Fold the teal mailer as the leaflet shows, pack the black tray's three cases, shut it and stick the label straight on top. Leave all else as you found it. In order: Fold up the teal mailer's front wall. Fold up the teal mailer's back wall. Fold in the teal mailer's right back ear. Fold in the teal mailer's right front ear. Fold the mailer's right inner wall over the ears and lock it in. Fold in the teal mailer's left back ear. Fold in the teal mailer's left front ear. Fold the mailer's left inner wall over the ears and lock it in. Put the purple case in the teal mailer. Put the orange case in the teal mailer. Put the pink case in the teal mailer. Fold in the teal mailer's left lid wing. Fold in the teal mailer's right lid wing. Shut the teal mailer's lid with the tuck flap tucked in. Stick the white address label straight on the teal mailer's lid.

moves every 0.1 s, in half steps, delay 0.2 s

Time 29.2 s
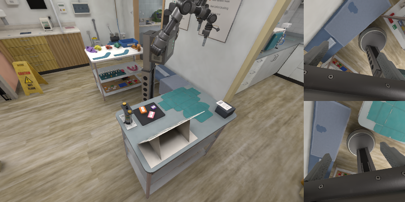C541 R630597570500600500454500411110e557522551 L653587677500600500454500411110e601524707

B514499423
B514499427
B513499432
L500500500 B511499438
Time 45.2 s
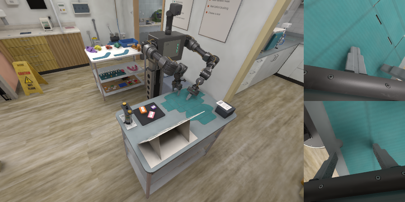C541 R570709519502600496552496415080e538615477 L595709494453583470414465537000e662635564

R508504488
R509502484
R510498486502500500500
R508492490
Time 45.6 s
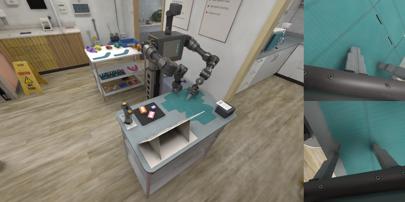C541 R571710518502600497552496415080e537615477 L595709494453583470414465537000e662635563

R506482494506500502500
R506474494508500504500
R508468490510500506500
R510468486510500506500
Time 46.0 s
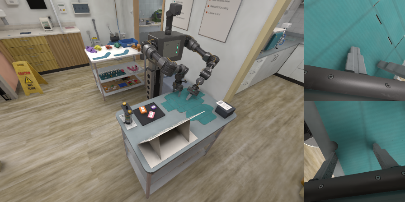C541 R572708517500600500553500415081e535613476 L595709494453583469414465537000e662635563

R511468482
R513470480
R511478484
hold
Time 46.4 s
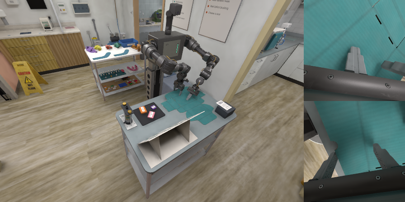C541 R573702515497600505553506415081e534609474 L595708493454583469414465537000e662634563

hold
hold
hold
R496508508490502494500e508498504
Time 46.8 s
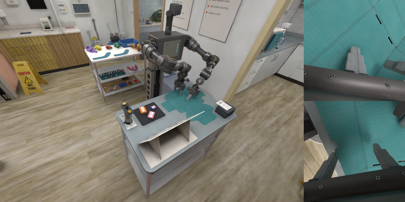C541 R573701514497600505553506415081e534608474 L595708493454583469414465537000e662635563

R491516520484500489500e524494513
R489528524486500490500e531498517
R491534518492500494500e522510513
R494540508e510522506
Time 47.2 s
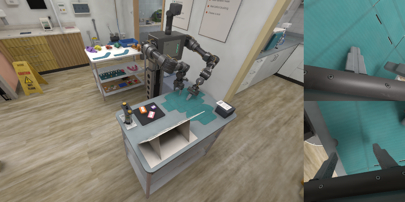C541 R572704517502600498553497415080e537607476 L595709493453583469414465537000e662635563

R496538502
R502526494
R506510490
R510500488
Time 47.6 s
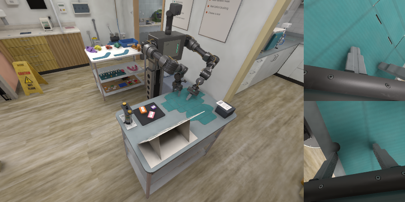C541 R571710518502600497553496415080e538612477 L595709494453583469414465537000e662635564

R510496486498500498500
R506484488496500496500
R506468488492500494500
R508458488490500494500
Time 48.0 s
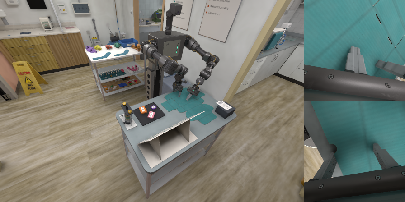C541 R572709516503600496553496415081e538611477 L595709494453583469414465537000e662635564

R510454486490500494500
R513454480494500494500
R517456473500500492500
R521462465504500490500
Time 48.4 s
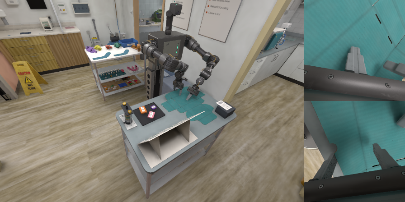C541 R573703514506599491553489416081e539606477 L595708494453583469414465537000e662634564

R523470461508498486500
R521482459509498484500
R517490461511498482479
R513498470511498480500
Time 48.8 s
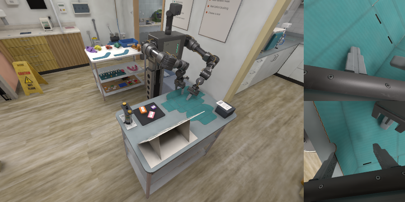C541 R577696509512599494553488416081e533601474 L595708493453583469414465537000e662635564

R509506478509498482460
R500516494511498482460
R490522508513498484465
R479526525516498485500
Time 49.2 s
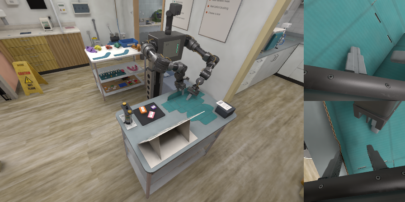C541 R579696504525597503553489416041e517605468 L595709493453583469414465537000e662635564

R473526533516498489500
R479518527
hold
R498502502502500498500
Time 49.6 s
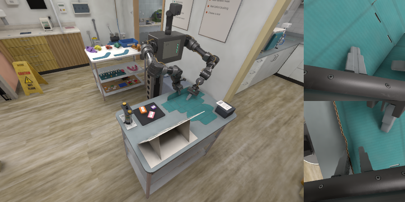C541 R575700509532594512553493415020e509611466 L595709494453583469414465537000e662635564

R500500500502500500480
hold
hold
R502502498
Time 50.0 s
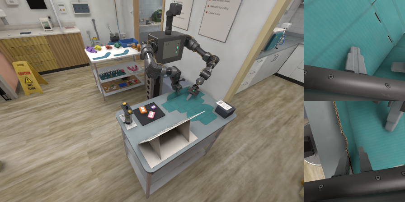C541 R574701510532594513553494415005e506613466 L595709494453583469414465537000e662635563

L502504502
R500502500500502500500 L502484502
L502458502502500500540
L512436504500500500540e522456503
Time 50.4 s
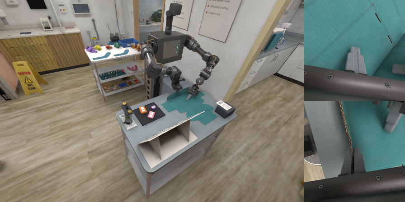C541 R575700510533594513553493416003e506613466 L595708494453583470414465537000e662634563

L526428507500500500540e530448509
L554432514500500500540e543446525
R500498500 L583436517500500502540
R500486500 L601448519500502506540
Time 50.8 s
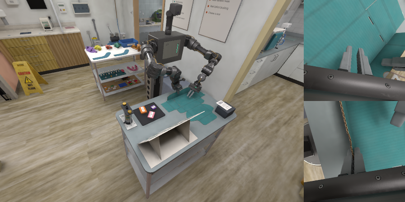C541 R575700510533594512553492415003e506613466 L600696495453583469414465536028e668626565

R500472500 L603462517500504512540
R500466502 L588474511499506524538
R500470502 L572484508499508534500
R500472500 L556492504499508540500
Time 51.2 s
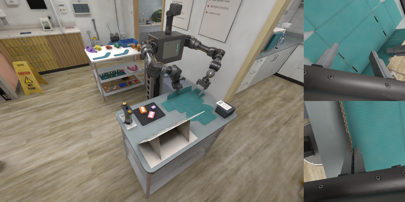C541 R575697510533594512553493415003e506611465 L616688498449581470416461538078e676621573

R500474500 L550494502499508542500
R498474500 L546496503497508542500
R498474502502498500500 L544496503497510542500
R500474502 L540496503497510540500
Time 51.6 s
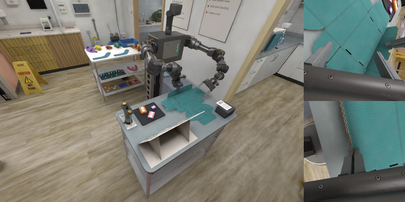C541 R575692510533594512553493415003e506607465 L627686499428564473431441542094e679623580

R500472500 L538496503499508540500
R500468500 L536496501499508542500
R500460500 L536498501499508540500
R500442502 L530506499497506532500
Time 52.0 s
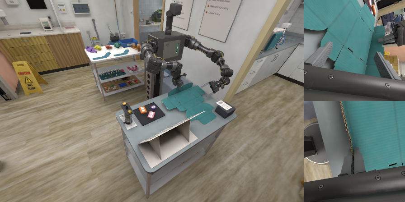C541 R574687510533594513553493416003e506603465 L635685500412542477452426546094e676626576

R500426502 L518518501499504520500
R500422502 L508542504
R500428502e492438508 L502556502
R500456502 L500548502
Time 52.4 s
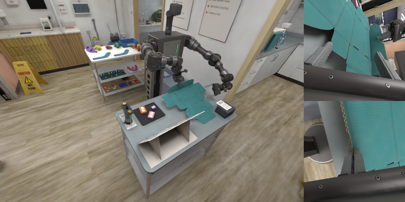C541 R574675510533594513553493416003e505595465 L641687499405525480469419549094e667631566

R500480500 L498522498
hold
hold
hold
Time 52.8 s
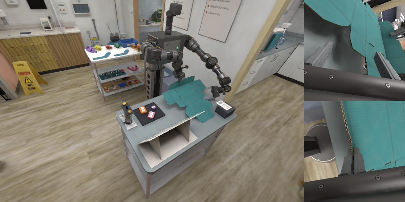C541 R574668510532594513553493416003e504587466 L641694500405524480469418549094e660638563

L478508491504500502500
L455516479506500504500
L435516468506500504500
L435506462
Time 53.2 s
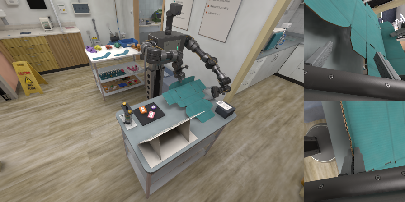C541 R575668510532594513553493416003e504587466 L637696498405523481470417547094e658640562

L441500462
R500502502 L451500468500500500460
R500514502 L469496477500500500460
R500534502 L488494488498500500460
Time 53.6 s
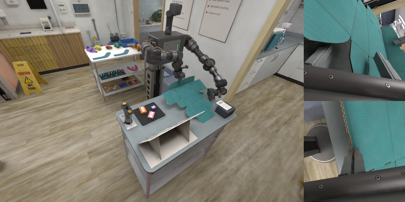C541 R574668510533594513553493416003e504587466 L626697491405523481471416546091e651641557

R500568500 L500492494498500498460
R500598500 L504494496496500498460
R500620500 L502492494494500498460
R504618496e510592500 L496494496494500498466
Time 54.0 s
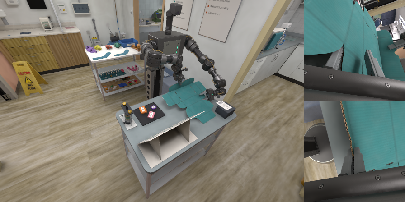C541 R574679511532594515554494416003e505597465 L625695489405524480470417547034e650641556

R506600494496504498500 L492494498494502496500
R506574496 L494494500492502494500
R502540500 L498494498488500492500
L500494498486500492500
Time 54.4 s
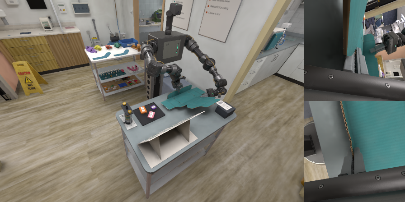C541 R574697510532594513554493416003e506610465 L625695488405525480468419550003e651639557

L500498500484500491500
R498502502502500500523 L500502502480498489500
L498506506471498485500
L494508510465500481500
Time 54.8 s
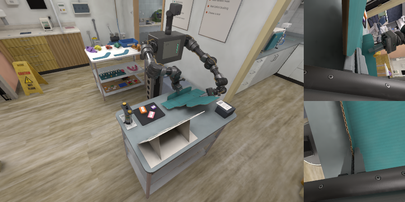C541 R574700510533594512553493416006e506614466 L624694489407529478463427558003e657637560

L490510512463502479500
R502500500498500502500 L490506514463500479500
R504496496492500506500 L492504512467500481500
R506492492486502512500 L492504512471500483500
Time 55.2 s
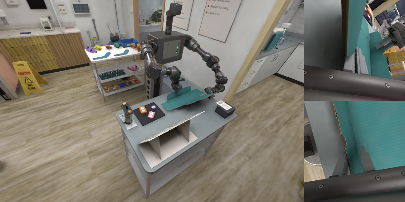C541 R574701510533594513553493416026e506614466 L623695490411535471456444570003e665637567

R511486484484502513500 L492504512474500487500
R517482473486502508500 L492506512475500485500
R523484463498500494500 L490504514471500481500
R525488455507498482500 L487504516467502479500
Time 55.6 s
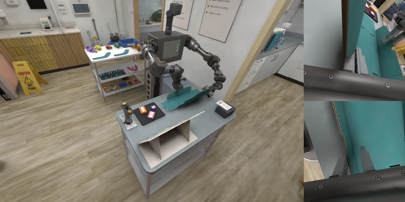C541 R576699508526596505553489416026e515609467 L622696492415539463450465579003e673640579

R526500449509498482500 L483504519467502481500
R526510451506500488500 L481504517469502483500
R525524463502500494500 L484502515478504489500
R523532477e502520502 L488502514486504494500
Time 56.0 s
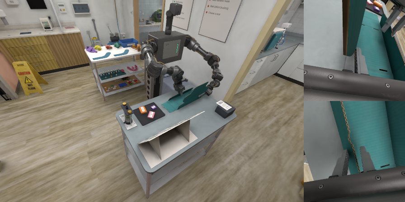C541 R580699499534594509554489416027e506612465 L620697495422542453445490583003e677643588

R516526487 L490502508494506498500
R512514492 L486502506
R508512494
R506510498
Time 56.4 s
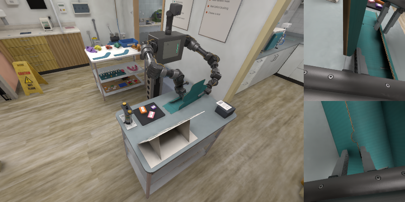C541 R582703497534594510554489416028e507614466 L621697496424542450445499583003e678643591

R496494512496502498500
R487476528
R479456541
R477442541
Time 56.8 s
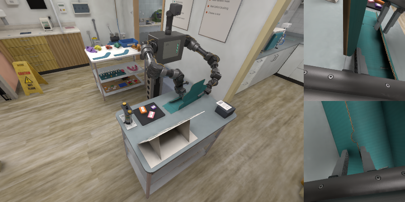C541 R580701499534594509554489416026e507613466 L620697496423542451446499584003e678643591

R477440537
R481446527502500498532
R476466503508498494500
R467488475514498490500
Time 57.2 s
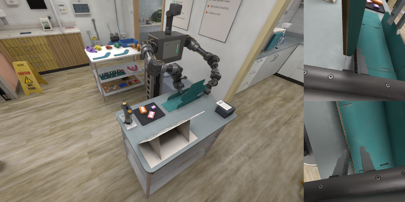C541 R577692505535593508553488416026e506608465 L619697496422541452447497584003e678644590

R448504444523498483500e352526495
R435506422529498477500
R427508408531498473500
R427512408531498473500
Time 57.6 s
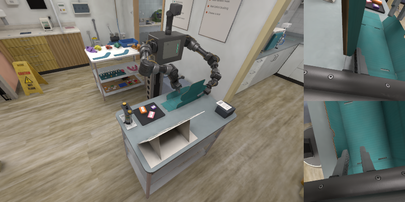C541 R568690497543588521553494416035e482610464 L619697497422541453447497585002e678643590

R433518410529498471500
R445526412525498471500
R463538419519500473500
R484544424513500480500
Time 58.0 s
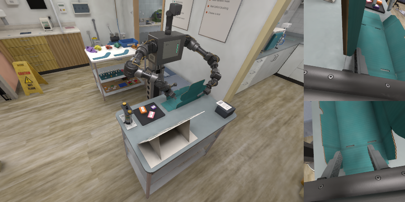C541 R556692482556575536554500416058e462615469 L619697497422541453447497585002e678643590

R508542430508500488500
R526532437e554516486
R525518459
hold
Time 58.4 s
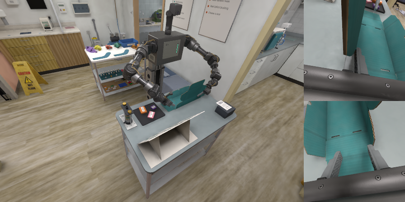C541 R554700468565564542554500416058e460621470 L619697497422541453447497585002e678643590

R502500498500502500500
hold
hold
R513508538
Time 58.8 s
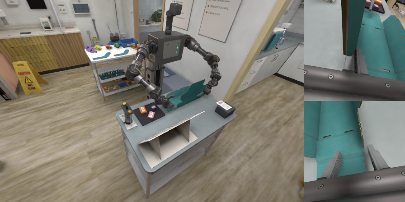C541 R556701464565564541554500416058e466622469 L619697496422541453447497585002e678643590

R526514575
R535514599
R547508601
R567510592e536524495
